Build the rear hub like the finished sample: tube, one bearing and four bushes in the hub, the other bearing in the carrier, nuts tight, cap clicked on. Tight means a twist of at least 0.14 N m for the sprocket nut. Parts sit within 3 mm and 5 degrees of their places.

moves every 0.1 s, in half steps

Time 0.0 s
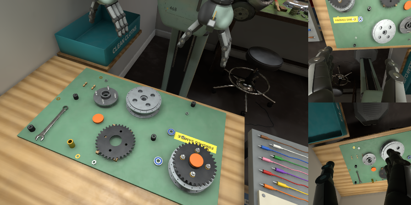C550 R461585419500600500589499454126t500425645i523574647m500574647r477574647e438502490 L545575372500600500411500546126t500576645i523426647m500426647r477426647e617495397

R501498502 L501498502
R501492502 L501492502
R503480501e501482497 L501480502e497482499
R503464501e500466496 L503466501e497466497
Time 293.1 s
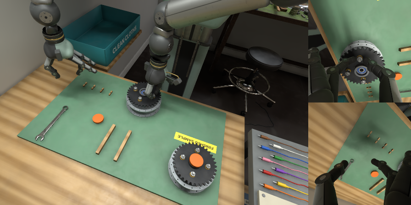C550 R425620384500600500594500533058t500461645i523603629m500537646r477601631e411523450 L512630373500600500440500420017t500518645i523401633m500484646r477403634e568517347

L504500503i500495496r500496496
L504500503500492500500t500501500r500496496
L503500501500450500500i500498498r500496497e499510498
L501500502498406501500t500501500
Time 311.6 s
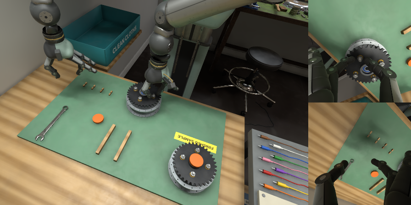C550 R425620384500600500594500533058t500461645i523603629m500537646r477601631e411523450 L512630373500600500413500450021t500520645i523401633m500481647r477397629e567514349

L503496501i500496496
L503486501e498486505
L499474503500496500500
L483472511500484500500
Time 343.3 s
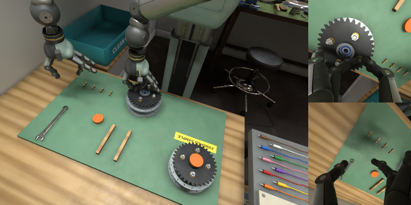C550 R425620384500600500594500533058t500461645i523603629m500537646r477601631e411523450 L493630381500600500402500481007t500514644i523410639m500489645r477411640e551518358

L502496504500388500500t500502500m500498501
L503498501500392500500t500502500i500498499m500497500r500498498
L503500501500430500500t500503501i500493495m500496501r500495496
Lt500503501i500492494m500496501r500489491
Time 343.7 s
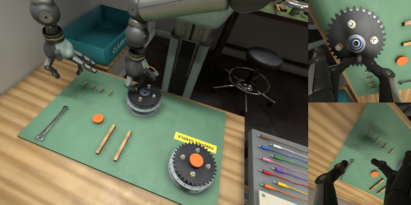C550 R425620384500600500594500533058t500461645i523603629m500537646r477601631e411523450 L493630381500600500438500421012t500516644i523409638m500486645r477412641e553525355

Lt500503501i500494495m500497501r500487490
Li500496497m500498501r500490493
L504498503498494501500i500494495
L504500503498456501500t500502500r500496497
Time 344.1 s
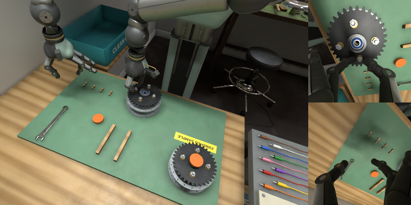C550 R425620384500600500594500533058t500461645i523603629m500537646r477601631e411523450 L493630382500600500441500419017t500518645i523401633m500483646r477402633e553525355

L502502504501416502500m500499500r500495496
L501502502501398502500i500498498
L503500501500394500500t500499500m500501500e501520497
L503500501500394500500t500498500m500505499e495498504
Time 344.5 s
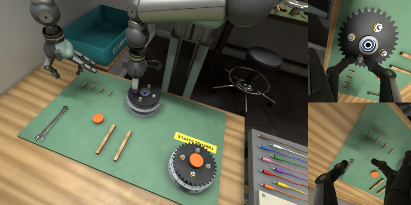C550 R425620384500600500594500533058t500461645i523603629m500537646r477601631e411523450 L493630382500600500507500400019t500519645i523399630m500483646r477398630e554531353

L501502502500402500500t500492497i500501501m500513495r500502502e494496505
L501502502500438500500t500498500i500498498m500501500r500500499
L503500501500478500500
Lt500497499i500499499m500503499r500501500
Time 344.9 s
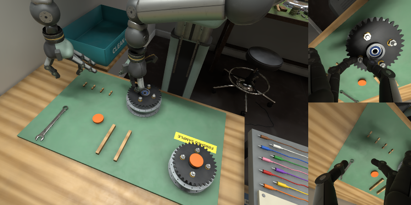C550 R425620384500600500594500533058t500461645i523603629m500537646r477601631e411523450 L492631382500600500551500414012t500516644i523400631m500487646r477400632e554531353

Li500501500m500506498
Lt500497499m500506498r500499499
L504500503500506500500t500497499i500501500m500506498r500499499
L504502503500532500500i500499500r500499499
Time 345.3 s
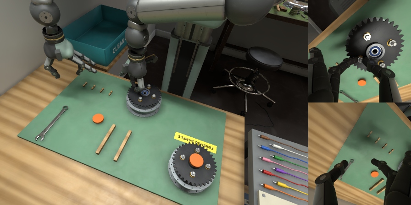C550 R425620384500600500594500533058t500461645i523603629m500537646r477601631e411523450 L493631382500600500550500413009t500515644i523404635m500488645r477404635e554531353

L503502501500558500500i500499499r500500499
L503504501500570500500m500504499
L503504501500574500500i500501500r500497498
L503504501501572502500i500502501
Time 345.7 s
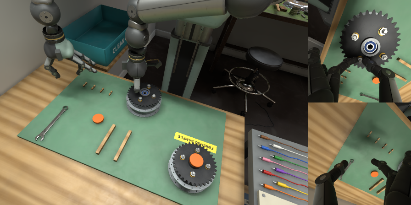C550 R425620384500600500594500533058t500461645i523603629m500537646r477601631e411523450 L493631382500600500505500400009t500515643i523404635m500488645r477407637e553527354

L503504501501572502500t500498500m500505499r500495496e494478510
L503504501500574500500
L503504501500570500500i500499500
L503504501500546500500
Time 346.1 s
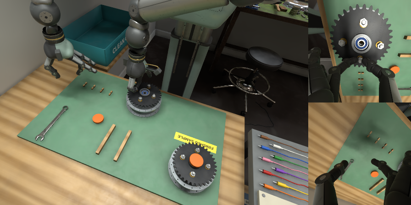C550 R425620384500600500594500533058t500461645i523603629m500537646r477601631e411523450 L493631382500600500454500411009t500515643i523405635m500488645r477405635e552522356

Lm500504499
L503502501t500499500i500500499m500501500r500499499
Lt500500499i500501500m500500499r500499500
L503498501t500501500i500501500m500499500
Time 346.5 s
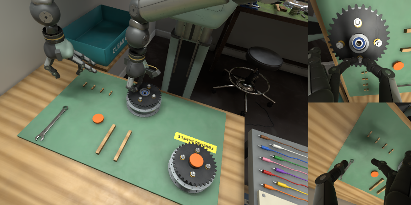C550 R425620384500600500594500533058t500461645i523603629m500537646r477601631e411523450 L493631382500600500448499415010t500515643i523405635m500488645r477405636e552521357

L504496500m500499500r500499499
L503492501t500501500m500499500r500500501
L503492501t500501500r500502502
L503494501i500499500m500499500r500499500
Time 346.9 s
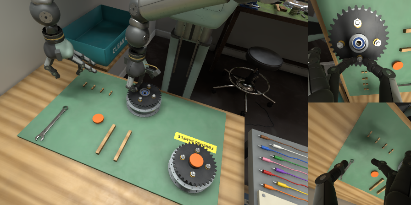C550 R425620384500600500594500533058t500461645i523603629m500537646r477601631e411523450 L493630382500600500448500415013t500516643i523406636m500486645r477405636e552521356

Lt500502501i500495497m500497501r500496497
Lt500502501i500494496m500497501r500495495
Lt500502501i500495496m500497501r500495496
L501498502500494500500t500501501i500496496m500500501r500495495
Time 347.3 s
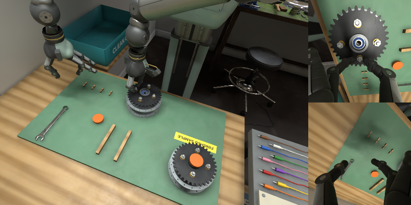C550 R425620384500600500594500533058t500461645i523603629m500537646r477601631e411523450 L493630382500600500448500415017t500518644i523400632m500484646r477401632e552521356

L501502502500464500500t500499500i500497498m500503499r500497497
L502506504500436500500t500494498i500501500m500511496r500501501
L503506501500452500500t500498500i500498498m500502500r500497497
L503502501500482500500t500497501m500502502
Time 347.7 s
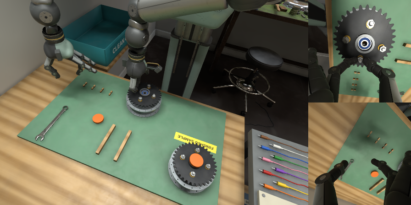C550 R425620384500600500594500533058t500461645i523603629m500537646r477601631e411523450 L493631382500600500477500403010t500516644i523400631m500488645r477401632e553525355

Lt500497499i500499499m500505498r500497497
Lt500488495i500505504m500521489r500501500
Lt500480489i500506505m500531480r500503502
Li500506505m500529482r500505504
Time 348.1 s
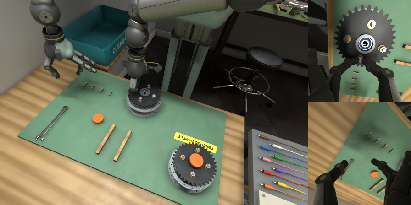C550 R425620384500600500594500533058t500461645i523603629m500537646r477601631e411523450 L493630382500600500478500402002t500513643i523402633m500493643r477405635e553525355

Lt500484493i500506505m500523488r500503502
Lt500483492i500507505m500524487r500502501
Li500507504m500525486
L504502500500506500500t500482491i500507504m500526485r500499499
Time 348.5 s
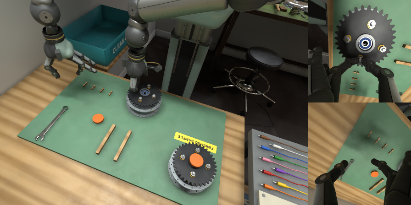C550 R425620384500600500594500533058t500461645i523603629m500537646r477601631e411523450 L493630382500600500478500402002t500512643i523410639m500493643r477413641e553525355

L504504500500530500500t500481491i500507504m500527484
L504506498498554501500t500481490i500507504m500528483r500497498e492482511
L504506498498568501500i500507504
L504508498498570501500i500506503r500497498
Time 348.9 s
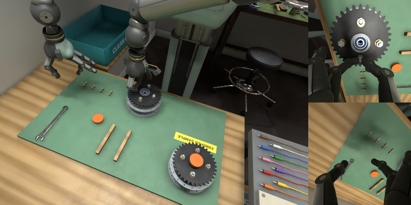C550 R425620384500600500594500533058t500461645i523603629m500537646r477601631e411523450 L493630382500600500448500415002t500512643i523418643m500493643r477414642e552521357

L504508498500574500500
L504508498500568500500
L504508498498544501500e496502502
Lt500486493m500522488r500498499
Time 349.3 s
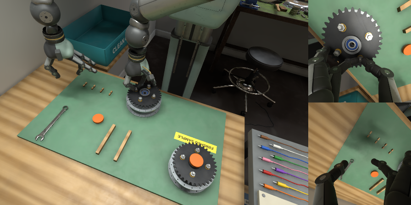C550 R425620384500600500594500533058t500461645i523603629m500537646r477601631e411523450 L493631382500600501416500445002t500512643i523421645m500493643r477414642e551518358

L504506498t500495498m500508497r500499500
Lt500501500m500500501
L504502498m500499500
L504500498t500501500
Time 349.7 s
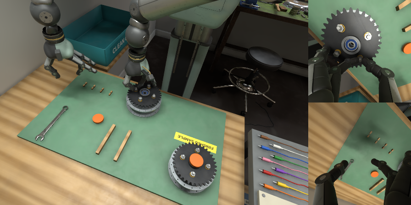C550 R425620384500600500594500533058t500461645i523603629m500537646r477601631e411523450 L493630382500600500416500446004t500513643i523421645m500492644r477415642e551518358

L502496499t500501500m500499500
L503494501t500502500i500498499m500497500r500498499
Lt500502500
L503496501t500501500m500498500
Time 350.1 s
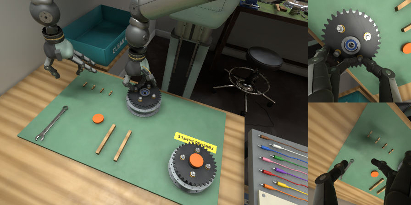C550 R425620384500600500594500533058t500461645i523603629m500537646r477601631e411523450 L493630382500600500416500446008t500515643i523420644m500489644r477414642e551518358

Li500498499r500498499
Lt500502501i500488493m500496502r500492494
L503500501500494500500i500484491m500496502r500494495
L503502501500456500500t500503502i500484490m500496502r500489492
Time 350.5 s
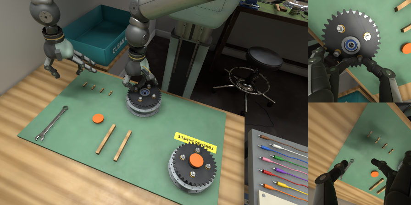C550 R425620384500600500594500533058t500461645i523603629m500537646r477601631e411523450 L493630382500600500416500445013t500516643i523410639m500486645r477411640e551518358

L504502503500416500500i500489492m500497501
L502502504500396500500t500502501m500498501r500492494
L501500502500392500500t500500501i500496496m500500501r500492493e505534488
L501502502500392500500t500497499i500498498m500504499r500495495
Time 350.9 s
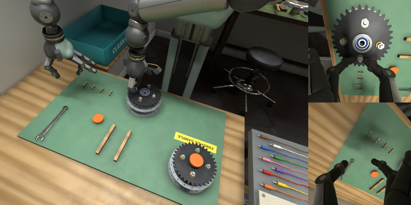C550 R425620384500600500594500533058t500461645i523603629m500537646r477601631e411523450 L493630382500600500472500404018t500518645i523399631m500483646r477402633e553525355

L503504501500400500500t500499500i500498498m500501500r500496496
L504502503500438500500t500496500m500503500
L504502503500478500500t500496501m500504501
hold
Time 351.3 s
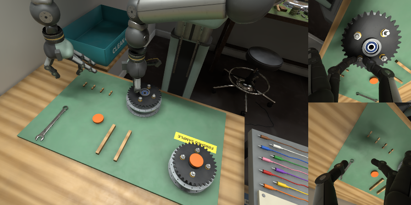C550 R425620384500600500594500533058t500461645i523603629m500537646r477601631e411523450 L493631382500600500520500402011t500515645i523400632m500486647r477402633e554530353

L504502503500500500500t500502500m500505500
Lt500494497i500498498m500509496r500496497
Lt500484493i500501500m500522488r500499499
Lt500476488i500504503m500532480r500503502
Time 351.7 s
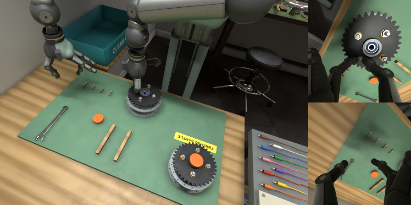C550 R425620384500600500594500533058t500461645i523603629m500537646r477601631e411523450 L493631382500600500520500402007t500514644i523402633m500490646r477400632e554530353

Lt500476488i500505504m500532480r500506505
Lt500481490i500504503m500525486r500506505
Lt500480490m500526485r500507505
Lt500479489i500501501m500527484r500505503
